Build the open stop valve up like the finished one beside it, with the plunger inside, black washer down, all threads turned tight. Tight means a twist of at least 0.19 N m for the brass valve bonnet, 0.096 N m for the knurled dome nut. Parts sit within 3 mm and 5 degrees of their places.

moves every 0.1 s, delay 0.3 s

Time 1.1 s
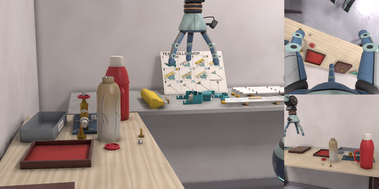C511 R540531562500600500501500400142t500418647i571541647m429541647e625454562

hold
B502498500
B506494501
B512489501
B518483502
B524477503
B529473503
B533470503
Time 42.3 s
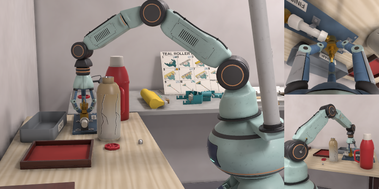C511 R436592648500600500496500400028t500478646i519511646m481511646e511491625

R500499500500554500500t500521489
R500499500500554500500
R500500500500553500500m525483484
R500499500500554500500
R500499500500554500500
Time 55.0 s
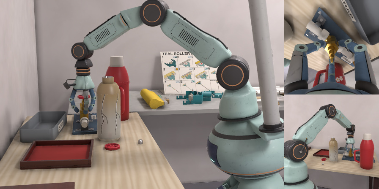C511 R437592648500600500450500586045t500469647i526515647m474515646e511492625

R500500500500446500500
R500500500500447500500
R500500500500446500500
R500500500500446500500
R500500500500447499500
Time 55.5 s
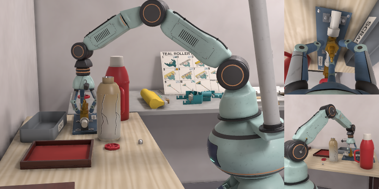C511 R437592648500600500400500493045t500469647i526515647m474515646e511492625

R500500500500447499500
R500500500500446500500
R500500500500446500500
R500500500500447500500
R500500500500447500500
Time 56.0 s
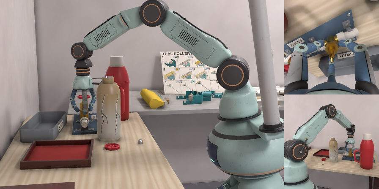C511 R437592648500600500444500417045t500469647i526515647m474515646e511492625

R500500500500450500500
R500500500500469500500
R500500500500489500500
hold
hold
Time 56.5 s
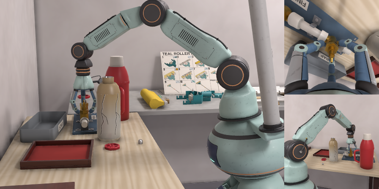C511 R437592648500600500537500407045t500470647i526515647m474515646e511492625

Rt500505500i495497500m504498500
hold
Rt500505500i495497499m504498500
Rt500505500i495497499m504498500
Rt500505500i495497500m504498500
Rt500505500m504498500
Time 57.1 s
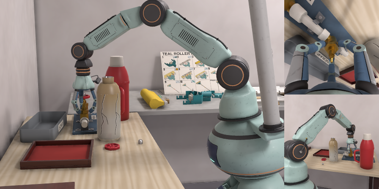C511 R437592648500600500538500408037t500474647i523513647m477514646e511492625

Rt500504498i496498498m504497498
Rt500512494i485492492m514492493
Rt500519490i476486485m523486486
Rt500519491
R500499500500504500500t500515494i482489490m518490491
R500499500500523500500
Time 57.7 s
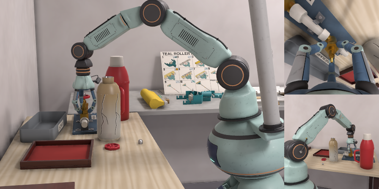C511 R437592648500600500538500408028t500478646i519511646m480512646e511492625

R500499500500542500500
R500499500500552500500i481490490m517489491
R500499500500553500500t500517492i479488488m519487489
R500499500500553500500t500519491i476487486m522486487
R500499500500554500500t500521489i474486483m524485485
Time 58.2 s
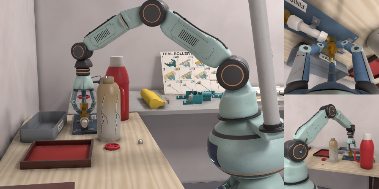C511 R437592648500600500496500400028t500478646i519510646m481512646e511492625

R499499500500553500500
R499499500500553501500
R500499500500553501500i474486484
R500499500500554500500
R499499501500554500500
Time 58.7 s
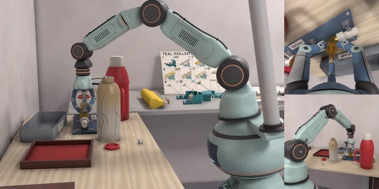C511 R437593648500600500409500458028t500479646i519510646m481512646e511492625

R500499501500553500500
R500499501500553500500
R500499501501554500500
R500499501501553500500
R500499501500554501500
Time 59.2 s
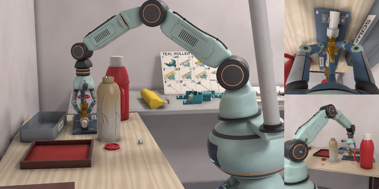C511 R437593648500600499411500546028t500479646i519511646m481512646e511492625

R500499501500554501500
R500499501500554500500
R501499501500554500500
R501499501500554500500
R501499501500554500500
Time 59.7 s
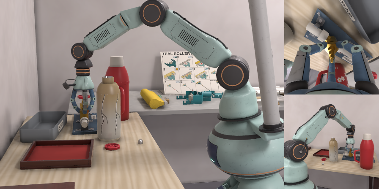C511 R436593648500600500491500600028t500479646i519511646m481512646e511492625

R501499500501553500500
R501499500501553500500
R501499500500554500500
R501499500500555500500
R501499500500549500500
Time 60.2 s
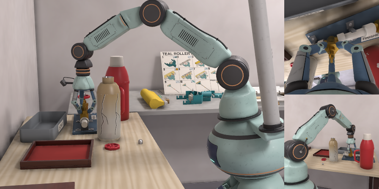C511 R436593648499600500585500553028t500479646i519511646m481512646e511492625

R501499500500530500500
R501499500500511500500
hold
hold
Rt500516493i480489489m518488490
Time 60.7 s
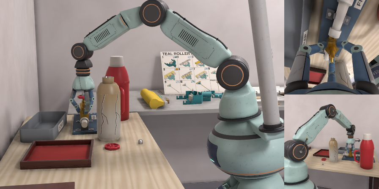C511 R436593648500600500599501486028t500479646i519511646m481512646e511492625

Rt500505498i493496497m507496497
Rt500499500i501500500m499501500
Rt500497500i503502500m498502500
Rt500496500i504503500m496503500
Rt500493500i506504500m494504500
Rm496502500
Rt500497500i503502500
R500500500500497500500
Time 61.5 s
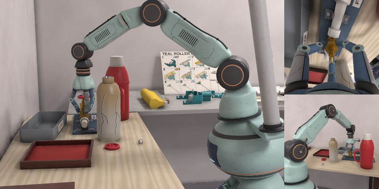C511 R437592648500600500599500487036t500474647i522513646m477514646e511492625

R500500500500481500500m499500501
R500500500500463500500
R500500500500455499500
R500500500500453499500
R499500500500454500500
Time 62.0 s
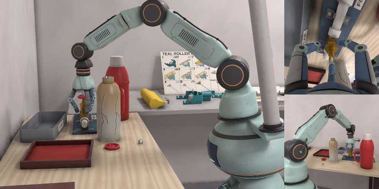C511 R437592648500600500600500506045t500470647i526515646m474516646e511492625

R500500500499455500500
R500500500499454500500
R500500500500454500500
R500500500500454500500
R500500500500454500500
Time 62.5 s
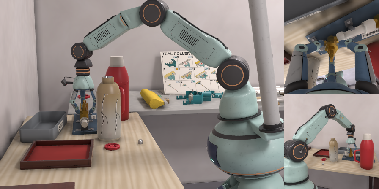C511 R437592648500600500552500585045t500470647i526515646m473516647e511492625

R500500500500453500500
R500500500500457500500
R500500500500474500500
hold
hold
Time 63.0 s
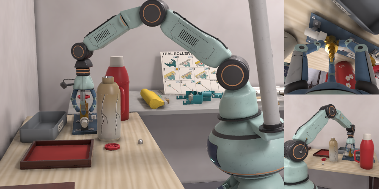C511 R437592648500600500477500597045t500470647i526515646m473516647e511492625

R500500500500500500500
hold
Rt500505500i496498500m505497500
hold
Rt500505500i496498500m505497500
Rt500505500i496498500m505497500
Rt500505500i496498500m505497500
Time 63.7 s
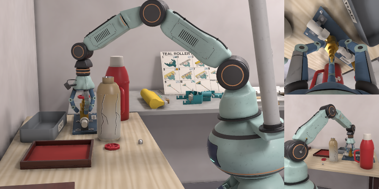C511 R437592648500600500462500592041t500472647i525514646m475515647e511492625

Rt500501500i496498500m505497500
Rt500502499i499499500m502498499
Rt500510496i490494495m512493494
Rt500518492i480488489m521488487
Rt500523488i474485483m527484482
R500500500500504500500t500522489i475485484
R500500500500522500500
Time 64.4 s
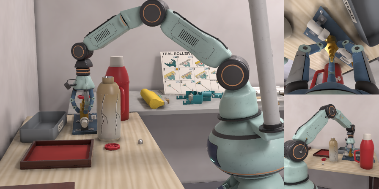C511 R437593648500600500462500593029t500477647i520512646m481511647e511492625

R500499500500541500500i475486485
R500499500500551500500t500515493i481490490m519488489
R500499500500550500500t500517492i480489489m521487488
R500499500500540500500t500519491i477487487m523485486
R500499500500531500500t500521490i475486485m526484484
